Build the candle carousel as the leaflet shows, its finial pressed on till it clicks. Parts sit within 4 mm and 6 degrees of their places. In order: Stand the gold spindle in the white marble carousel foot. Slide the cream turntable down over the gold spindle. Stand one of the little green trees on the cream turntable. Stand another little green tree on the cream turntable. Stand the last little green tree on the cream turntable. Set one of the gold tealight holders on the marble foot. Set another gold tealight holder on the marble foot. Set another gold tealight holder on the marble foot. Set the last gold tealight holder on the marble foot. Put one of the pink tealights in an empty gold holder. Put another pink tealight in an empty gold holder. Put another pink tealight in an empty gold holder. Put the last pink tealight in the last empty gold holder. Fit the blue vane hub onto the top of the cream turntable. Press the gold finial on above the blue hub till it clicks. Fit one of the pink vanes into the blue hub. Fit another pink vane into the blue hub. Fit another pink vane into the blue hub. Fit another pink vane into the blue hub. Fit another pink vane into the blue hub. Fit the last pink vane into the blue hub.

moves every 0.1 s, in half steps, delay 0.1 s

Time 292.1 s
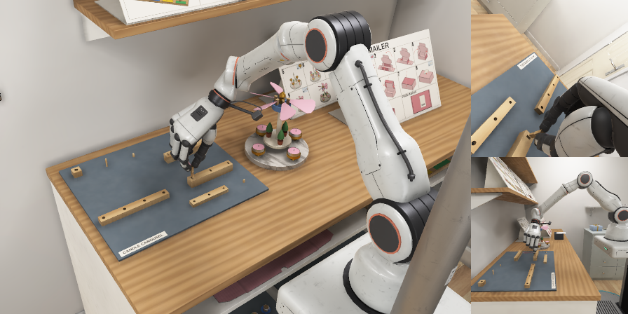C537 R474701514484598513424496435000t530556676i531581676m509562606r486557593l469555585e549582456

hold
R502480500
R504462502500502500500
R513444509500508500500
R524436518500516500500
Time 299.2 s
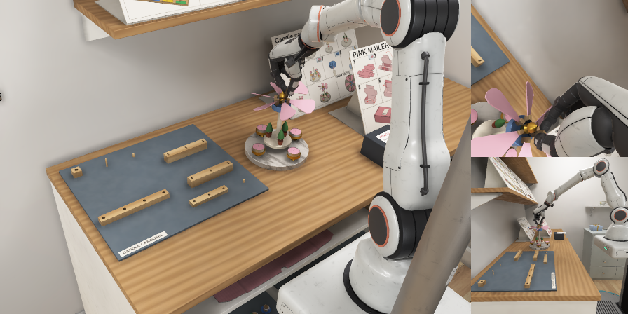C537 R545664564522596519435500576000t530556676i531581676m509562606r486557593l470555585e575561435

R500440500500494500500
R498432500500488498500
R486430499500482498500
R471444493500476500500
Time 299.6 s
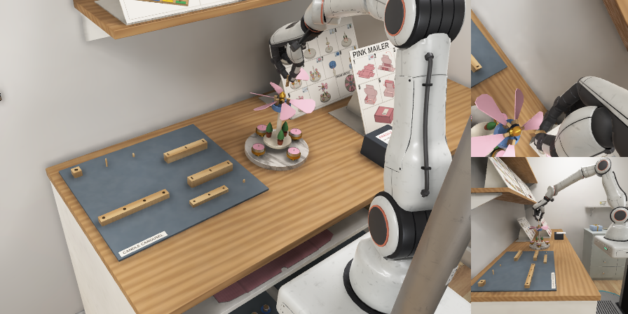C537 R544650565521595522429500570000t530556676i531581676m509562606r486557593l470555585e576560432

R452466487502470500500
R438490480502466500500
R421516475500460500500
R411536470502456500500
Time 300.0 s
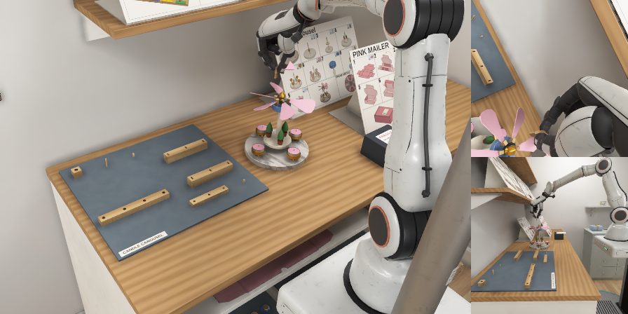C537 R531646561516595528413500549000t530556676i531581676m509562606r486557593l470555585e574560433

R407552469502452500500
R407558469502450500500
R403564469502450502500
R407564471502452502500
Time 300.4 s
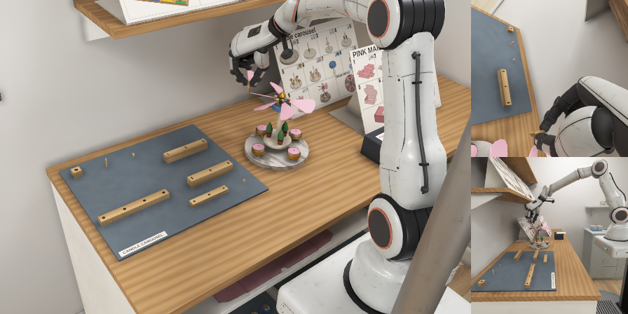C537 R509658556506594534401501515000t530556676i531581676m509562606r486557593l470555585e569564440

R411566470502452504500
R409568471502452504500
R409570473502454504500
R409570473500454502500
